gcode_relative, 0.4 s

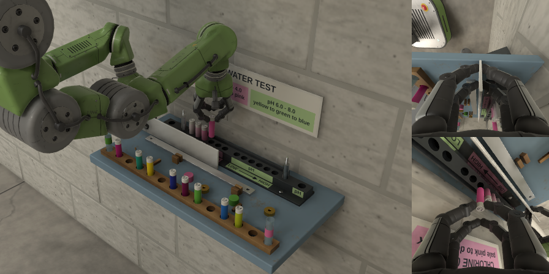R 644 -113 110, 24 25 -94, -71 70 1, 10, tips 19 -13 146, 18 13 146, -18 6 144, -18 -6 144. L 577 87 24, 0 -37 -93, 100 0 0, 0, tips 18 6 146, 18 -7 146, -18 -7 146, -18 6 146. Base. Camera -230 -861 770, 63 56 -54, 66 -75 1

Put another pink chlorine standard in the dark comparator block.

T1 G91 G1 X-0.4 Y-0.1 Z-4.9 A0.0 B0.0 C0.0 S0.0
T2 G91 G1 X-0.3 Y0.0 Z0.3
